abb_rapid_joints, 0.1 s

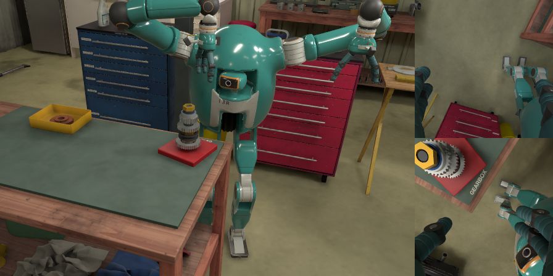R joints 131 71 -69 125 -53 96 69, 316 -130 268, 0 0 -100, -95 -31 0, 80, tips 0 -49 146, 12 48 147, -12 47 147. L joints 112 112 -63 115 -60 111 -55, 327 404 279, -1 0 -100, 0 -100 0, 126, tips 0 75 145, 12 -74 147, -12 -74 147. Torso joints 440. Base. Camera 1592 -148 698, -88 2 -48, 0 100 4
T_ROB_R: MoveAbsJ [131.2,70.8,-69.5,124.5,-52.5,96.0,68.8], vmax, fine, tool0;
T_ROB_R: g_MoveTo 79.7;
T_ROB_R: Set_thumb [0.0,-49.2,145.6];
T_ROB_R: Set_index [11.5,47.8,146.6];
T_ROB_R: Set_middle [-11.5,47.3,146.8];
T_ROB_L: MoveAbsJ [112.1,112.3,-62.7,114.9,-60.2,110.5,-54.9], vmax, fine, tool0;
T_ROB_L: g_MoveTo 126.1;
T_ROB_L: Set_thumb [0.0,75.1,145.4];
T_ROB_L: Set_index [11.5,-74.0,146.6];
T_ROB_L: Set_middle [-11.5,-74.0,146.6];
Set_torso [440.2];
Set_base [0.0,0.0,0.0];

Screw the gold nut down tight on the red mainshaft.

Stop;
